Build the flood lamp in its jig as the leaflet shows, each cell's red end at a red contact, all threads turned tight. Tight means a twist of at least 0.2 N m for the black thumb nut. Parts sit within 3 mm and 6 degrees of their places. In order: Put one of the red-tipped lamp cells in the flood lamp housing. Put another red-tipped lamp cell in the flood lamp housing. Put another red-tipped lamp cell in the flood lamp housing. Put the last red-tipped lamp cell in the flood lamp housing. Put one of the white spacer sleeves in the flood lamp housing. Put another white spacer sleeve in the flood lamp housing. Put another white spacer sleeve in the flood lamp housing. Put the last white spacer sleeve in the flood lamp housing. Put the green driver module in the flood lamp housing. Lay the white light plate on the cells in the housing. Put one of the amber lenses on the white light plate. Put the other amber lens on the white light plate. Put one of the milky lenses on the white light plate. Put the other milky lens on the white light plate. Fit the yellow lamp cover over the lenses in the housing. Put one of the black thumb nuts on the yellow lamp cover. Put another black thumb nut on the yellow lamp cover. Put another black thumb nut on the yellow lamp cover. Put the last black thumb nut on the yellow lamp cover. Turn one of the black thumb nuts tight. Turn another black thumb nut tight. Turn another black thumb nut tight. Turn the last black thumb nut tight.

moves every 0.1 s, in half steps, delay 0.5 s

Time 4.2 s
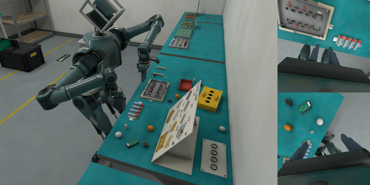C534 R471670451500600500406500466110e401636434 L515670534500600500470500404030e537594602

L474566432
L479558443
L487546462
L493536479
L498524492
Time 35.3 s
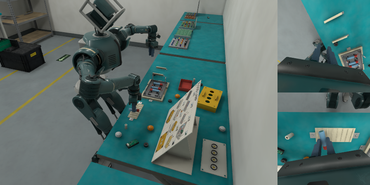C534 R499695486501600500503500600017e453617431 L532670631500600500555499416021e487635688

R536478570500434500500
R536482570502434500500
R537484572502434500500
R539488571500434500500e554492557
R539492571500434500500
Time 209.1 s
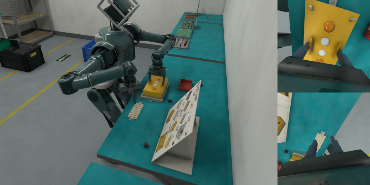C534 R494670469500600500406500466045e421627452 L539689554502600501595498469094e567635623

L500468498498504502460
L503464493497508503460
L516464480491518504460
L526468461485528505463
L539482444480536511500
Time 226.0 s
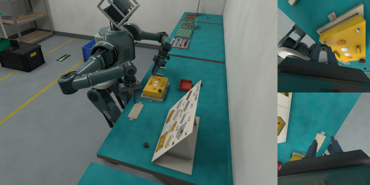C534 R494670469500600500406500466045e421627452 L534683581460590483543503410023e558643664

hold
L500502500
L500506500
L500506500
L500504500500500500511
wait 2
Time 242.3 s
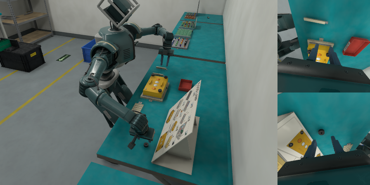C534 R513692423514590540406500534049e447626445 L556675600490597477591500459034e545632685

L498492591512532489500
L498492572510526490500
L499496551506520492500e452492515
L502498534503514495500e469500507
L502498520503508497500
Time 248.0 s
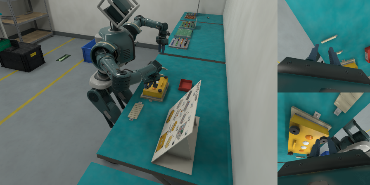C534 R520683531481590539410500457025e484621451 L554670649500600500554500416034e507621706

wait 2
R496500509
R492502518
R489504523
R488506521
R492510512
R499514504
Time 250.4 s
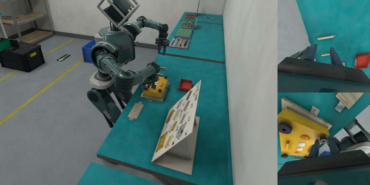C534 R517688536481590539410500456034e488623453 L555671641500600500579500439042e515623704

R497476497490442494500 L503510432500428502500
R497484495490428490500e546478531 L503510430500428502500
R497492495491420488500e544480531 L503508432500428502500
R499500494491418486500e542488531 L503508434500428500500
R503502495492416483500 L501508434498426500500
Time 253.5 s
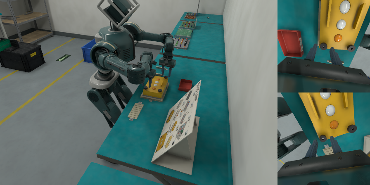C534 R518684535500600500590500457042e502619462 L558683573500600500411500546042e565640647

Le504452499
hold
hold
hold
hold
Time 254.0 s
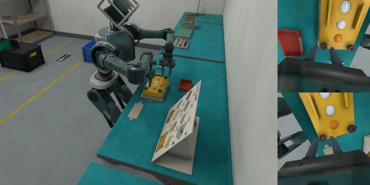C534 R518684535500600500590500457042e502619462 L558683573500600500411500546042e566630647

hold
R498506502500496500500 L500506502500496500492
R498514502500494500492 L501512504500494500500
R498522502500494500500 L500518502500494500500
R498522500 L500520500
R500516500 L502516500
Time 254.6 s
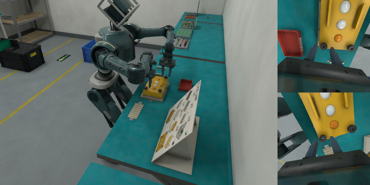C534 R518684535500600500590500457042e502618462 L558683573500600500411500546042e566624647

R500510500 L500510500
L500504500
R500502500500500500487
R500500500
hold
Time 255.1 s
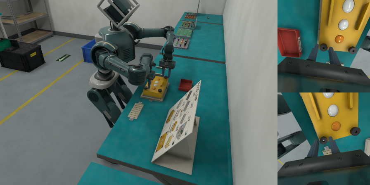C534 R518688535500600500592500460034e503621463 L558686573500600500409500542034e566626648

hold
hold
hold
hold
hold
R500500500500508500495
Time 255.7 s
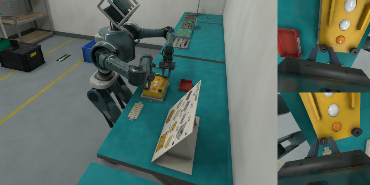C534 R518689535500600500592500460034e503622463 L558688573500600500409500542034e566627648

R500500500500546500500
R500500500500588500500e500502498
R500500500500608500500
R500500500502612498500
R500500500502614498500
R500500500502612500500
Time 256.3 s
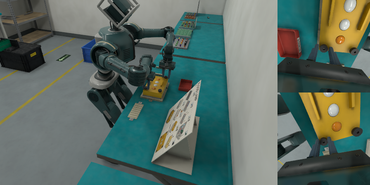C534 R518689536500600500591500458025e503622463 L558688573500600500409500542034e566627648

R500500500502614500500e500506502
R500500500502612500500
R500500500502612500500
R500500500502614500500e497506497
R500500500502614500500
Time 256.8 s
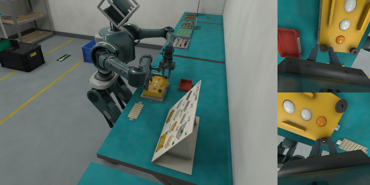C534 R518689536500600500521500402025e503624462 L558688573500600500409500542034e566627648

R500500500502614498500
R500500500502614498500
R500500500502612498500
R500502500502612500500e498504498
R500502500502612500500 L500500500500500500486
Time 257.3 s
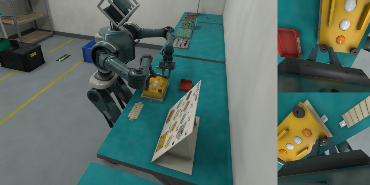C534 R518689535500600500426500433025e503625462 L558688573500600500409500542034e566627648

R500502500500614498500
R500502500500614498500 L500500500500508500500
R500502500502614500500 L500500500500546500500
R502502500502614500500 L500500500500588500500
R502502498500614500500e498508498 L500500500500608498500e502492502
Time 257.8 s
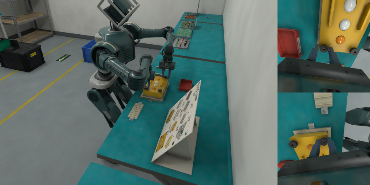C534 R518689536500600500404500529025e503628462 L558688573500600500409500542034e566627648

R502502498500612500500 L500500500500612498500
R502502498500612498500 L498500500500612498500
R502502498500614498500 L498500502500614498500
R502502498500614500500e498508498 L498502502500614498500
R502502498500606500500 L498502502500614498500
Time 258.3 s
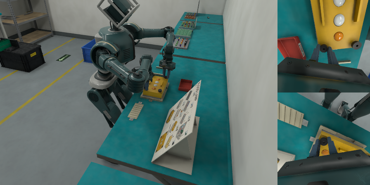C534 R518689536500600500478500597025e502631462 L558688573500600500428500569025e566627648

R502502498500568498500 L500502502500614498500e500492502
R502502498500524498510 L500502502500614498500
R502502498500504500508 L501502504500614498500
R500502498500492500500 L501502504500612498500
R498500500500454500500 L501502504500612498500
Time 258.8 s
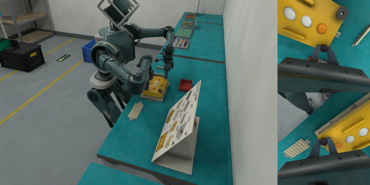C534 R518689536500600500573500569025e502634462 L558688573500600500523500597025e566626647

R500500502500412500500 L501502504500612498500e500494500
R500500502498392500500 L503502503502612498500
R500500502498386500500 L503502503502614498500
R500498500500386500500e500484498 L503502503500612498500
R502500500500386500500 L503502503499612496500
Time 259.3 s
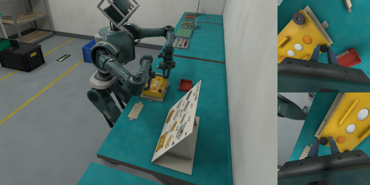C534 R518689535500600500589500545033e501634462 L558688573500600499596500528025e566625647

R500500500498388500500 L505502503499612496500
R500500502498388500500 L505502503499612496500
R500500500500388500500 L504502501499612496500
R500500500500388502500e500486498 L504502501499612496500e500490498
R500500500498388500500 L504502501500612498500
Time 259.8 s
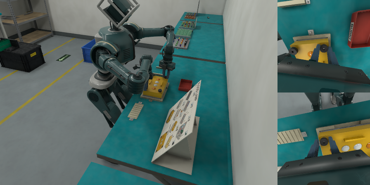C534 R518689535500600500516500599033e502632462 L558688573499600499573500432025e566624647

R502500502498386500500 L504502501500614498500
R502500500500388500500 L504502501499612496500
R502500500500388502500 L502502500499604496500
R500500500498386500500e502486500 L502502500500566498500
R500500500498386500500 L502502500500526500510
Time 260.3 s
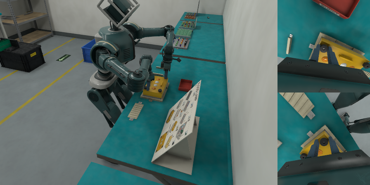C534 R518689535500600500423500564033e502629462 L558688573499600500478499402025e566624647

R500500500500388500500 L502502500500504500508
R500500500500388502500 L502502500500492500500
R500500500498388500500 L500500500500454500500
R500500500498396500500e503486503 L500500500500420500500e500504500
R500500500500434500500 L500500500500438500500
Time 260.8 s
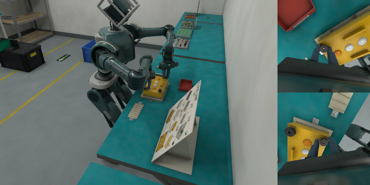C534 R518689535500600500406500465033e503627462 L558688573500600500410500457025e566623647

R500500500500474500500 L500500500500474500500
hold
hold
R500500500500454500500 L500500500500456502500e498494500
R500500500498408500500 L500500500500408502500
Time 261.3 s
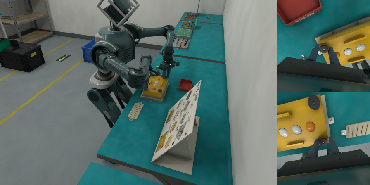C534 R518689535500600500480500402033e503624462 L558688573500600500426500433033e566624647

R500498500498390500500e502488502 L500498500500388502500
R500498500498388500500 L500498500500388502500
R500500500498386500500 L500502500500388502500
R500502500500394502500 L500502500500386502500
R502500500500434502500 L500500500500386500500
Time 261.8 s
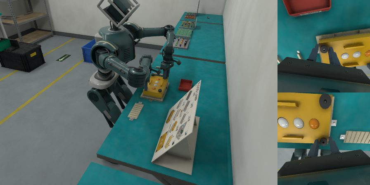C534 R518689535500600500504500400033e503624462 L558688573500600500443500418033e566623647

R500500500500474500487 L500500500502386500500
R500500500 L500500500500388502500
R500500500500508500500 L500500500500386502500e502500500
R502500500500548500500e500500500 L500500500500388502500
R502500500500590500500 L500500500500386502500
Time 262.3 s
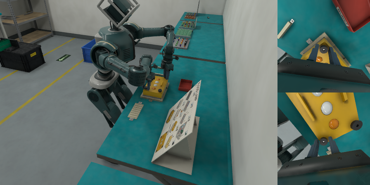C534 R518689535500600500587500450033e503622463 L558688573499600500542500409033e566624647

R502500500500610498500 L500500500500388502500
R502500500502614498500 L500500500500388502500e499500496
R502500500502614498500 L500500500500386502500
R502500500500612500500 L500500500500388502500
R502500498500614500500e500506498 L500500500502386502500
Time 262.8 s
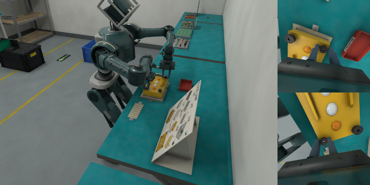C534 R518689535500600500586500448025e503622463 L558688573500600500600500490033e566625647

R502500498502616498500 L502500500502386502500
R502500498502616498500 L500500500500386502500
R502500498502614500500e498504498 L500502500500388502500e500498498
R502500498500614500500 L500500500500386502500
R502500498500612498500 L500500498500388502500
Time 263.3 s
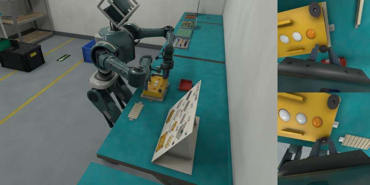C534 R518689536500600500501500400025e503624463 L558688573500600499559501581033e566626648

R502500498500614498500 L500500500502388502500
R501500496500614500500 L500500500502394502500
R501500496502614500500 L500500500500432500500
R499500496500614498500 L500500500500476500488
R500500498500616498500e500504500
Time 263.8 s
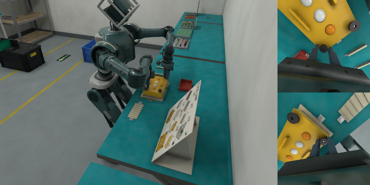C534 R518689536500600500414500449025e503625462 L558688573500600499459500591033e566626648

R500502498500614500500 L500500498500508500500
R502502500500612500500 L500500498500546500500
R502502498500612500500 L500500498500588500500
R502502498500614498500 L500500500500610498495e500492502
R502500498500614498500 L500500500498614498500
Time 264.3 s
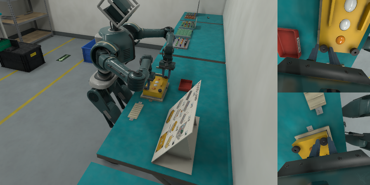C534 R518689536500600500413500549025e502629462 L558688573500600500409500542029e566627648

R502500498500612498500e500506502 L500500500500614498500
R502502498500614500500 L500500500500614498500
R502502498500614500500 L500500500500612498500
R502502498500606498500 L500500500498614498500
R502502498500568498500 L500500502498614498500e499494504
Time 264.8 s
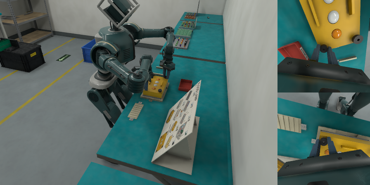C534 R518689536500600500498500600024e502632462 L558688573500600500443500582024e566627647

R502502498500526500510 L500500502500612498500
L500500502500612498500
R500500498500492500500 L500500502500612498500
R498500500500452498500 L501500504500614498500
R500500500500410500500 L501500504500614498500e500494500
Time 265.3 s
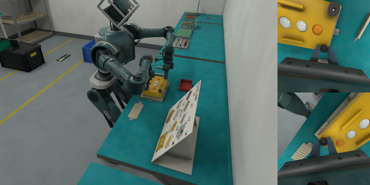C534 R518689536500600500584500554024e502635462 L558688573500600500543500590024e566626647

R500500500500390500500e502482502 L503500503500612498500
R500500500498388500500 L502500502500612498500
R500498500498386500500 L502500502500614498500
R500500500500386500500 L502500502500614498500e500494502
R500500502500386500500 L502500502499614496500
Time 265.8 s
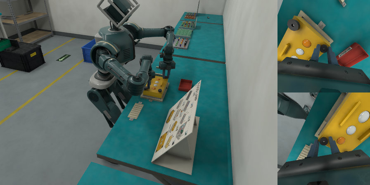C534 R518690535500600500583500556034e501635462 L558688573500600499600500508024e566626647

R500500502498388500500 L502500502499614496500
R500500500498388500500 L502500502499612496500
R500500500500388502500e500486498 L502500502500612498500
R500500500500386502500 L502500502500614498500e500492500
R502500502498386500500 L502500502498614498500
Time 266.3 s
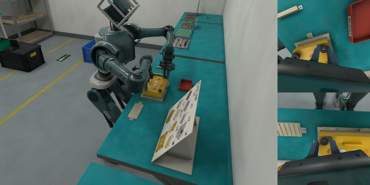C534 R518690535500600500495500600034e502631462 L558688573499600500557500418023e566624647

R500500500498386500500 L502500502498612498500
R500500500500386500500 L502500502498606498500
R500498500500388500500 L502500502500566498500
R500500500498388500500e502488500 L502500502500524498510
R500500502498388500500 L502500502500504498500
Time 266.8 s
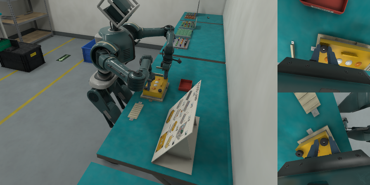C534 R518690535500600500411500547034e502628462 L558688573499600500458500409023e566624647

R500500502498386500500 L502500500500492500500
R500500500498386500500 L500500500500454500500
R500500498500394502500e498484500 L500500500500420500500
R500500500500434502500 L500500500500436500500e500498500
R502500500500476500500
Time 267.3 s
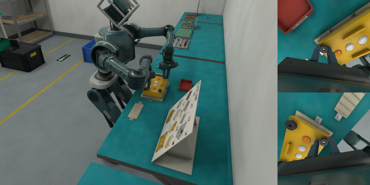C534 R518690535500600500415500447034e503626462 L558688573499600500409499459026e566624647

R500500500 L500498498500496500500
L500500500
R500500500500492500500 L500500500500492500500
R500500500500454500500 L500500500500454502500
R500500500498412500500 L500500500500412502500
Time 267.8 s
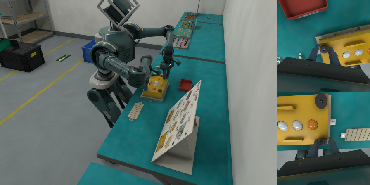C534 R518690535500600500489500401034e503623462 L558689573500600500432500427033e566624647

R500500500498392500500 L500500500500392502500e498498502
R500500500498388500500 L500500500500388502500
R500500500500388500500 L500500500500388502500
R500498500500394500500 L500500500500388502500
R500500500498434500500 L500500500500388502500
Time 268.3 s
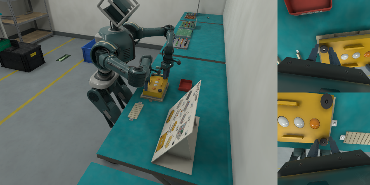C534 R518690535500600500505500400034e503623462 L558688573500600500445500417033e566624647

R500500500498474500487 L500500500502386502500
L500500500502386502500e502500498
R500500500500508500500 L500500500500388500500
R502500500502548500500e498498498 L500500500500386500500
R502500500502588500500 L500502500500388502500
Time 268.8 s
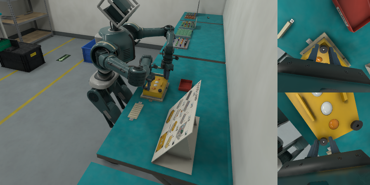C534 R518690535500600500587500450034e503622462 L558688573500600499541500409033e566624647

R502500500500610500500 L500500500500388502500e500498500
R502500500500614500500 L500500500500388502500
R502500500502614498500 L500500500500386502500
R502500500502614498500 L500500500500386502500
R502500498502614500500e495506497 L500500500500388502500
